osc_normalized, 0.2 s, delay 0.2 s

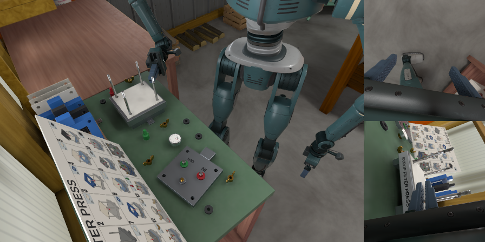R 274 -347 943, 95 29 -8, 10 -7 99, 6. L 97 327 495, -1 -1 -100, 99 -17 -1, 110. Camera 853 134 1533, -55 -35 -75, -46 88 -7

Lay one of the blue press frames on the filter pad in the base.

[0.174, -0.006, 0.223, 0.133, 0.044, -0.112, 0.86, 0.000, 0.000, 0.000, 0.000, 0.000, 0.000, -1.00]
